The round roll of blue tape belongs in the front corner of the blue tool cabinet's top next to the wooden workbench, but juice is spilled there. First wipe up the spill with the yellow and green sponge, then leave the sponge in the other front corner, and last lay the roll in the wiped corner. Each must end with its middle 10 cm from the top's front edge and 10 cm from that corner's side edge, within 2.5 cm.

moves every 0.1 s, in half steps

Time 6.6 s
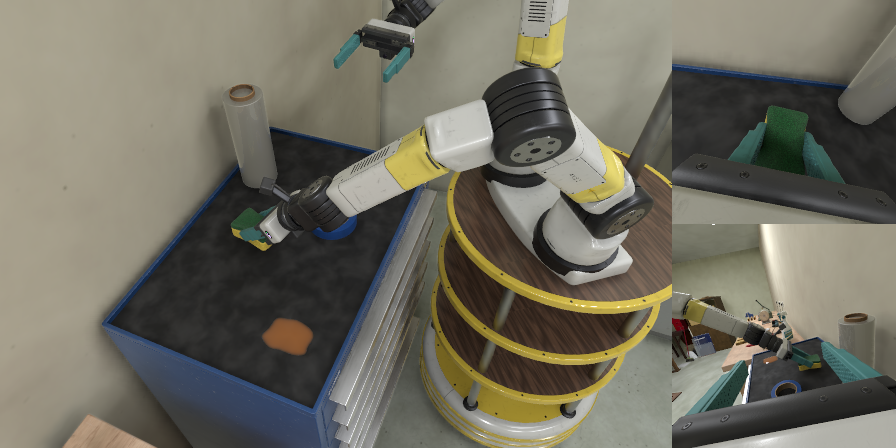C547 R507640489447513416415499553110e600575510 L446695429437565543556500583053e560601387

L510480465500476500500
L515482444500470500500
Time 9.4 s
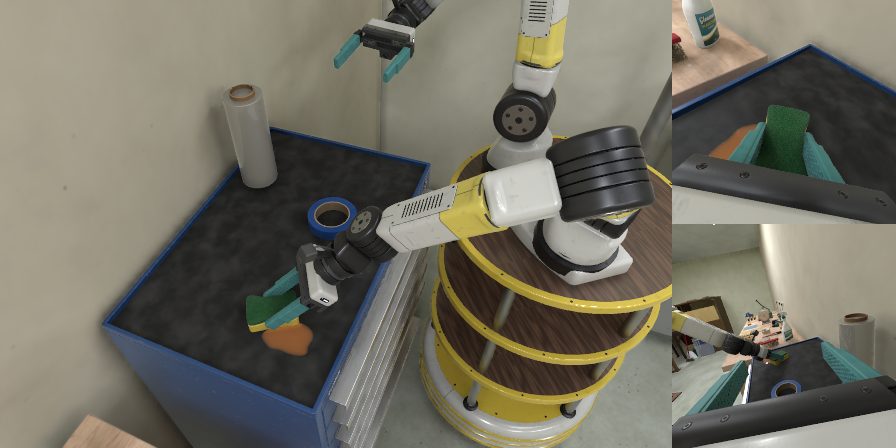C547 R507640489447513416415499553110e600575510 L458702378425565489486500599053e576605362

L513504439
L514502437
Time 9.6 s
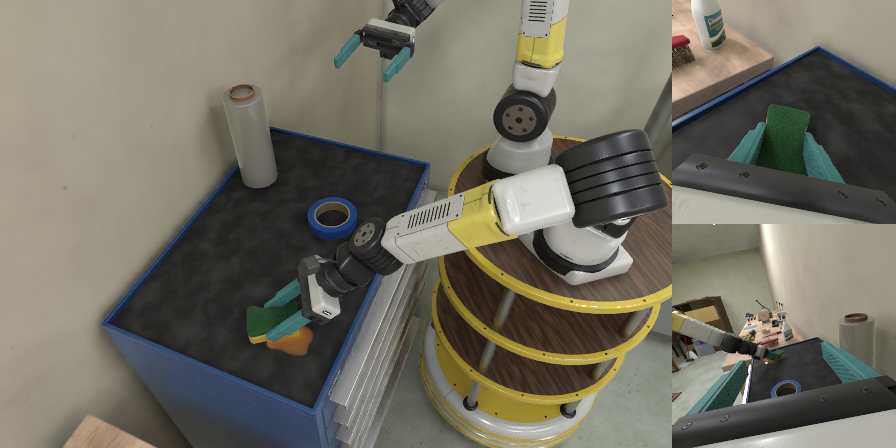C547 R507640489447513416415499553110e600575510 L459702373424565489486500599053e578606359

L513502434500500500500
L513502434
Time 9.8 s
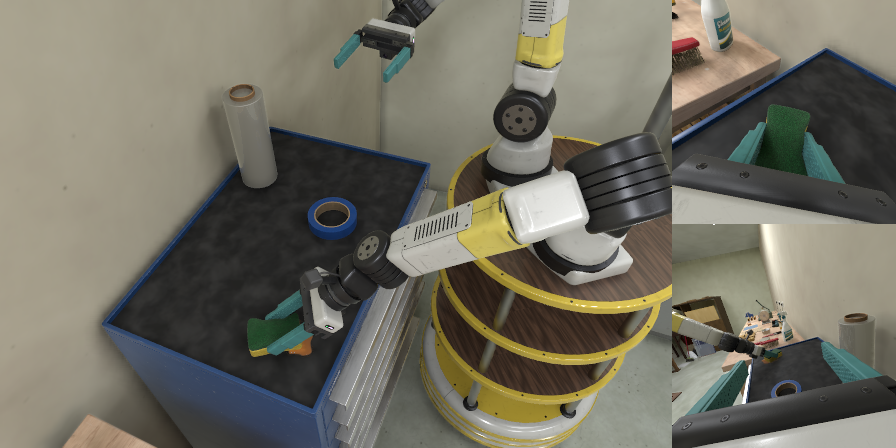C547 R507640489447513416415499553110e600575510 L460702366424565489486500599053e581606358

L519502440
L536502463
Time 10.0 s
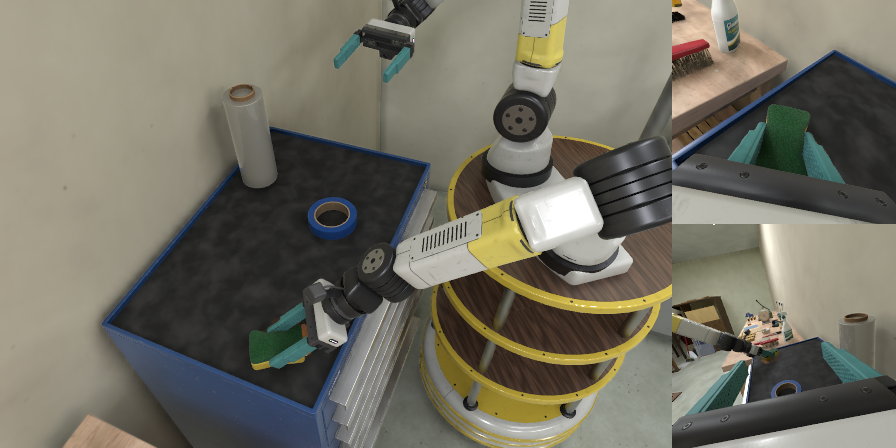C547 R507640488447513416415499553110e600575510 L461702360424565489486500599053e583606356

L549502490
L541502520
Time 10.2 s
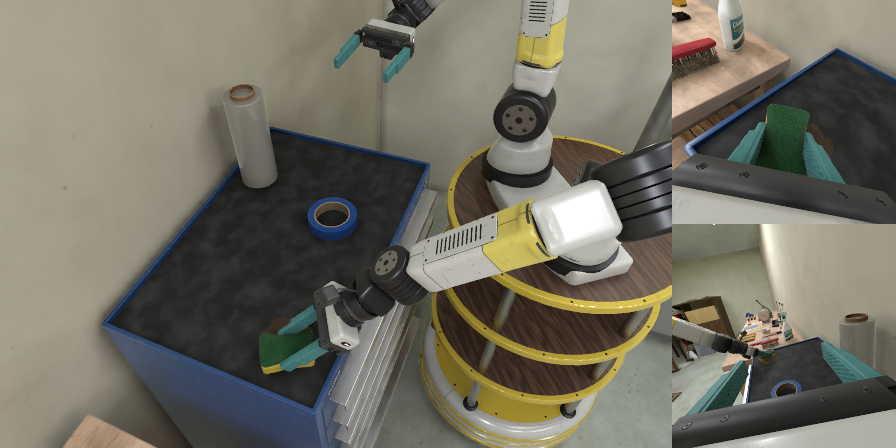C547 R507640488447513416415499553110e600575510 L466702358424564489486500599053e588605354

L525502546
L510502560
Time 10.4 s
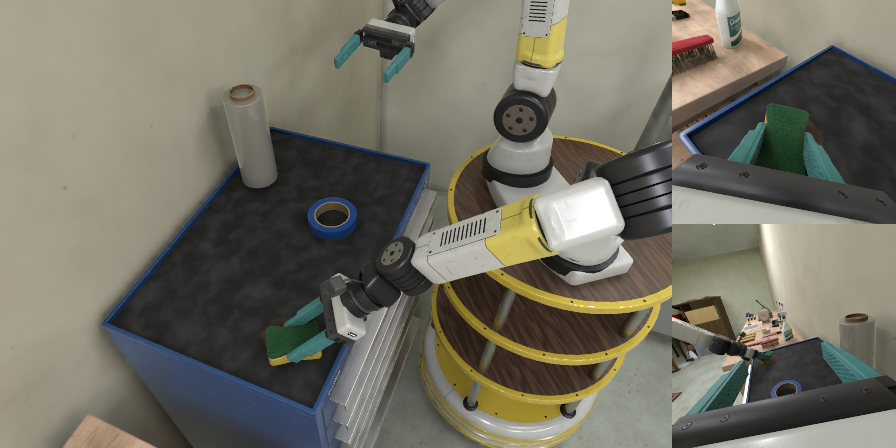C547 R507640488447513416415499553110e600575510 L469702362424564489486500599053e589604354

L502500567
L499500568
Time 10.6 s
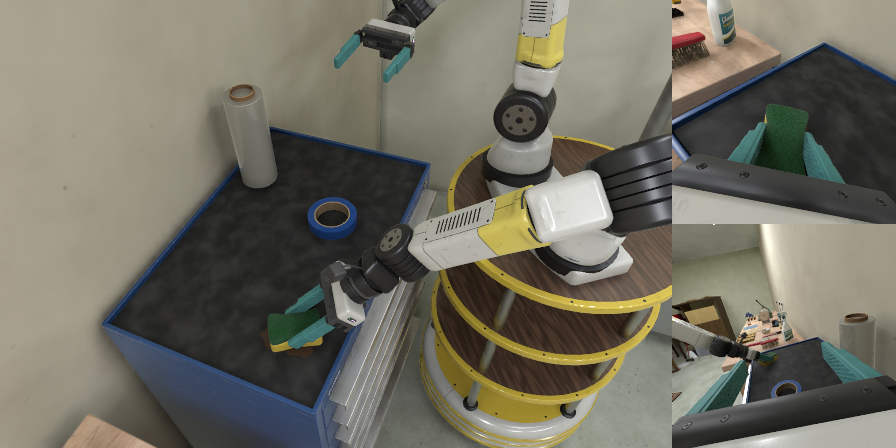C547 R507640488447513416415499553110e600575510 L469702369424564489486500599053e587604356

L498500567
L499494565
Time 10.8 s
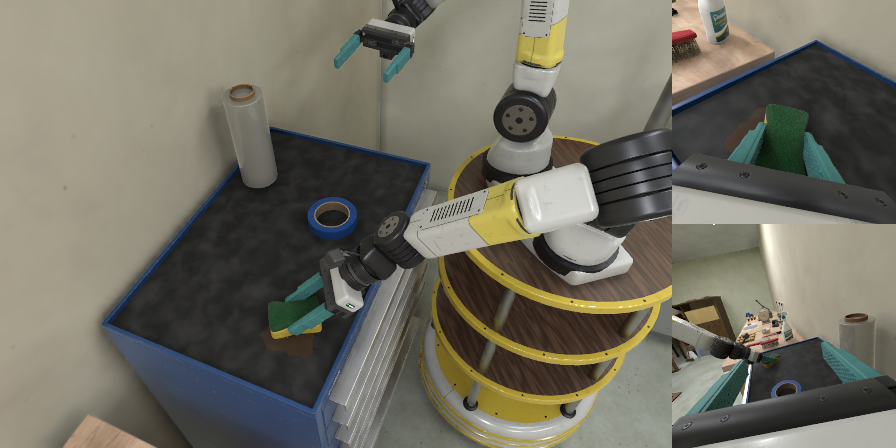C547 R507640488447513416415499553110e600575510 L469702378424564489486501599053e585604357

L500482562
L503454557
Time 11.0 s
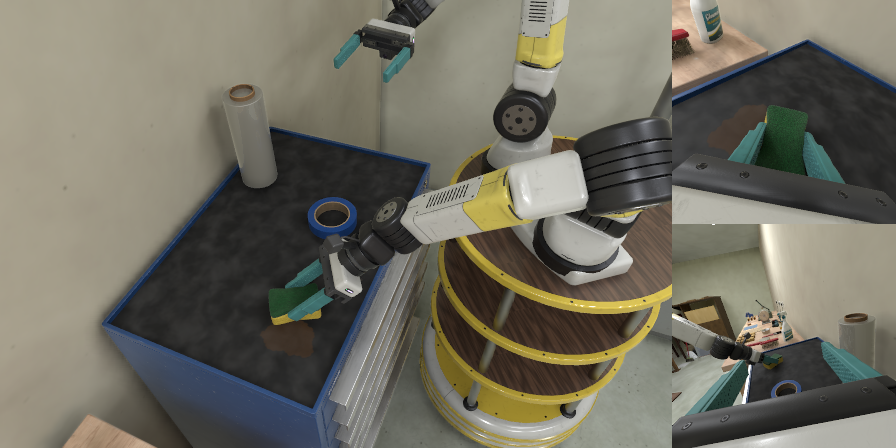C547 R507640488447513416415499553110e600575510 L468700383424565489486500599053e583602360

L508430548
L508434536
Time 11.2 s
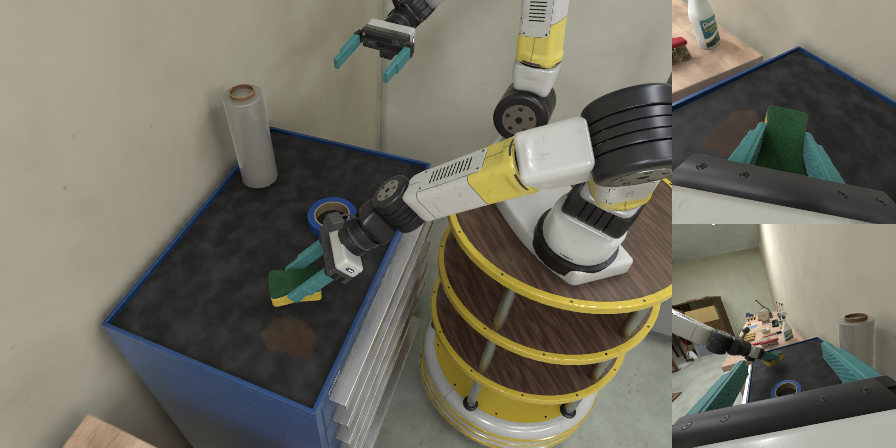C547 R507640488447513416415499553110e600575510 L469693388424565489486500599053e585596367

L504454525
L502476513
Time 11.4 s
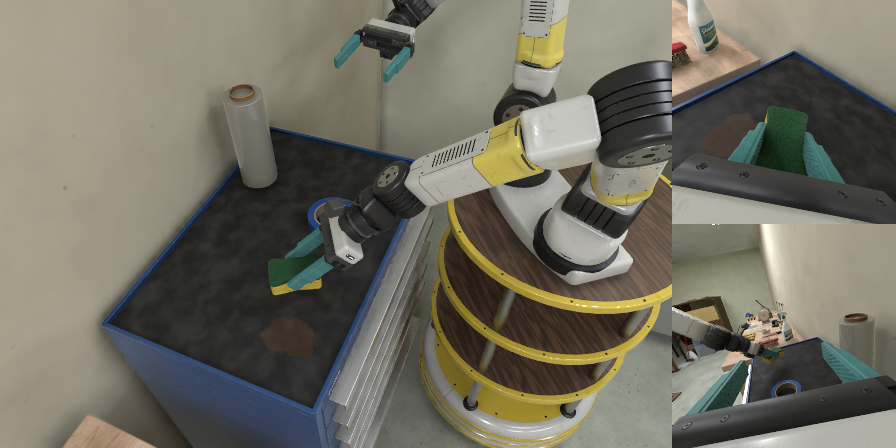C547 R507640489447513416415499553110e600575510 L469687391424565489486500599053e587592372

hold
hold
